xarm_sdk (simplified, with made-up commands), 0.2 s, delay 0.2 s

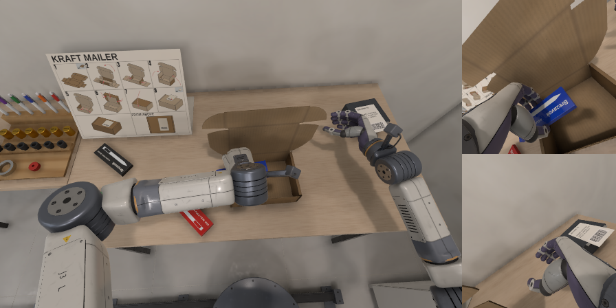R 652 -239 151, 54 73 -41, 79 -61 -6, 46, tips 15 16 125, 21 77 126, 4 77 125, -12 78 122, -28 80 110. L 514 48 116, 1 1 -100, -99 -12 -1, 46, tips 14 -16 124, 21 -77 126, 4 -77 125, -13 -77 121, -27 -73 109. Base. Camera 253 86 728, 47 -1 -88, -5 -100 -2
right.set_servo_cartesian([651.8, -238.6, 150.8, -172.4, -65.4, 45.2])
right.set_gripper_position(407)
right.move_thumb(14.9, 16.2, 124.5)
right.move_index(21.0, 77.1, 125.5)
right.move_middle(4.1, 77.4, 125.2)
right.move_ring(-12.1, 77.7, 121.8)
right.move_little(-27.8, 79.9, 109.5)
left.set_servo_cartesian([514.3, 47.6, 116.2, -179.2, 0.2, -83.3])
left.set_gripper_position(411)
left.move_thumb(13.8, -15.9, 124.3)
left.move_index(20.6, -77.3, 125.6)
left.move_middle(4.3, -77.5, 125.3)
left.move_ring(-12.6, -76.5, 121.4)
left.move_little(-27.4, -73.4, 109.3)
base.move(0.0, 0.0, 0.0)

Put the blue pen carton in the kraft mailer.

right.set_servo_cartesian([651.8, -238.8, 151.1, -172.4, -65.4, 45.3])
right.set_gripper_position(409)
right.move_thumb(14.9, 16.4, 124.5)
right.move_index(21.0, 76.7, 125.5)
right.move_middle(4.0, 77.3, 125.2)
right.move_ring(-12.2, 77.5, 121.8)
right.move_little(-27.7, 79.8, 109.5)
left.set_servo_cartesian([518.7, -15.9, 114.0, -178.9, 0.0, -88.1])
left.set_gripper_position(283)
left.move_thumb(14.8, -33.9, 121.3)
left.move_index(20.2, -68.0, 124.3)
left.move_middle(3.9, -71.0, 124.1)
left.move_ring(-12.5, -75.0, 121.2)
left.move_little(-27.5, -73.3, 109.3)
base.move(0.0, -0.2, 0.0)
